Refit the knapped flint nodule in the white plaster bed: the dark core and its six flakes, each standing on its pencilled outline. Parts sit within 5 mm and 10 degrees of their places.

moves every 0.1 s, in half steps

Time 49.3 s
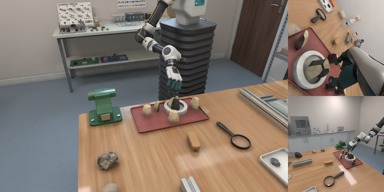C532 R535636477476594475536485408022t515521624i515573626m506543574r490541566l479539560e499589580

R485494500495538489500
R484494498495538489500
R484494498495538489500
R483496501494536490500
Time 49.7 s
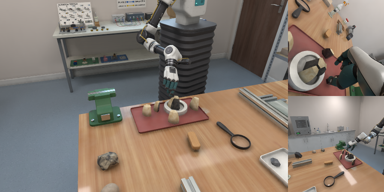C532 R531635477477595479509480402022t515521624i515573626m506543574r490541566l479539560e501591581

R485496500492536490500
R485496500492538490500
R484496498492538490500
R482496499491536493500
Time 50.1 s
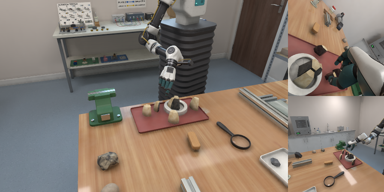C532 R528635477479595479486476404022t515521624i515573626m506543574r490541566l479539560e505593581

R485496500491536493500
R485496500491538493500
R485494500489536494500
R485496500489536494500
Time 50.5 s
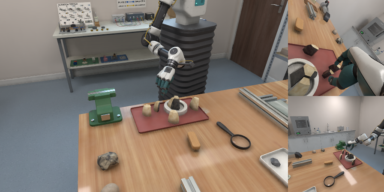C532 R525635476479595478460471413022t515521624i515573626m506543574r490541566l479539560e509595581

R485498500489536494500
R485498500490534496500
R487498501490532498500
R489500500493526499500
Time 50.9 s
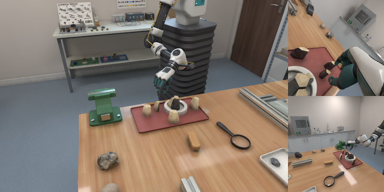C532 R521634476477594476438466429022t515521624i515573626m506543574r490541566l479539560e514597579

R493502499493520499500
R496502500496514500500
hold
hold
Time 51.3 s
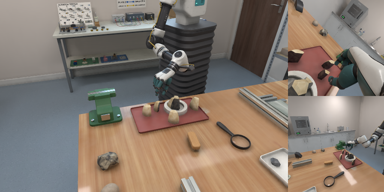C532 R519635476475594475431465437022t515521624i515573626m506543574r490541566l479539560e517598578

R497514497t500501500i500499500
R491532493t501505499i501494499r500500499
R488544488t500504500i500496500r500499500
R488544488t500505499i500495499r500500499
